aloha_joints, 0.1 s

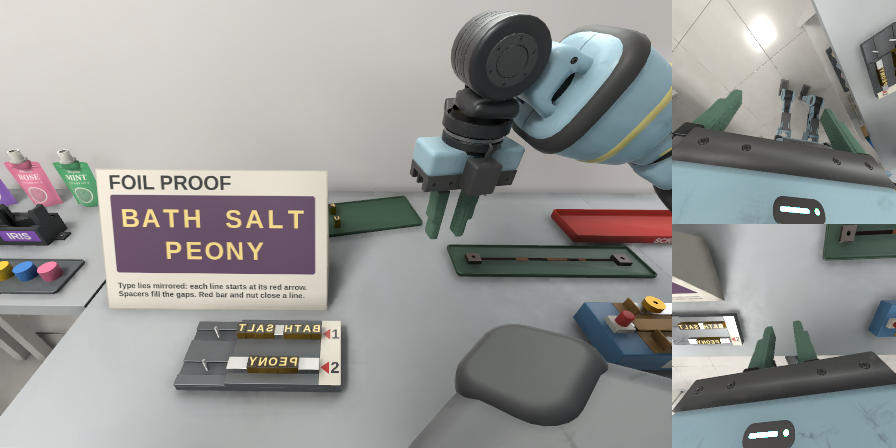R joints 115 82 -57 127 107 -110 78, 361 -383 985, 0 2 -100, -49 -87 -2, 26. L joints 157 48 -85 115 126 -107 74, 380 209 1106, -1 0 -100, 0 -100 0, 110. Torso joints 332. Base. Head -40 38. Camera 204 -56 1246, 60 -51 -61, -64 -76 0
[2.740, 0.834, -1.475, 2.001, 2.199, -1.872, 1.287, 1.00, 2.013, 1.432, -0.991, 2.219, 1.862, -1.925, 1.357, 0.24, 0.332, 0.000, 0.000, 0.000, -0.701, 0.660]

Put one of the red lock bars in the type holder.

[2.739, 0.837, -1.475, 2.002, 2.199, -1.873, 1.285, 1.00, 2.014, 1.430, -0.991, 2.220, 1.863, -1.927, 1.360, 0.24, 0.332, 0.000, 0.008, -0.016, -0.699, 0.659]
